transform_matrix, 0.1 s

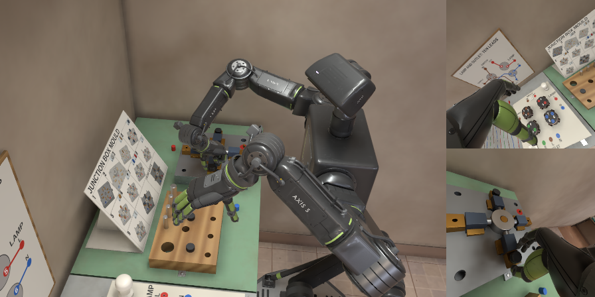R 406 -197 94, 0 0 -100, -71 -71 0, 36, tips 15 21 125, 23 72 125, 6 72 125, -10 40 66, -21 39 59. L 353 390 470, 0 0 -100, -100 0 0, 96, tips 15 12 123, 21 -106 124, 4 -106 125, -13 -107 122, -28 -104 102. Base. Camera 278 1019 1173, 6 -77 -63, -99 -10 3
right matrix: 0.709 -0.705 0.000 0.406 -0.705 -0.709 0.003 -0.197 -0.002 -0.002 -1.000 0.094; gripper: 0.036; thumb: 0.015 0.021 0.125; index: 0.023 0.072 0.125; middle: 0.006 0.072 0.125; ring: -0.010 0.040 0.066; little: -0.021 0.039 0.059
left matrix: 0.001 -1.000 -0.002 0.353 -1.000 -0.001 -0.002 0.390 0.002 0.002 -1.000 0.470; gripper: 0.096; thumb: 0.015 0.012 0.123; index: 0.021 -0.106 0.124; middle: 0.004 -0.106 0.125; ring: -0.013 -0.107 0.122; little: -0.028 -0.104 0.102
base: 0.000 0.000 0.000

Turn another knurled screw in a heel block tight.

right matrix: 0.949 -0.315 0.006 0.406 -0.315 -0.949 -0.001 -0.198 0.006 -0.001 -1.000 0.094; index: 0.024 0.073 0.126
left matrix: 0.001 -1.000 -0.002 0.352 -1.000 -0.001 -0.002 0.391 0.002 0.002 -1.000 0.471
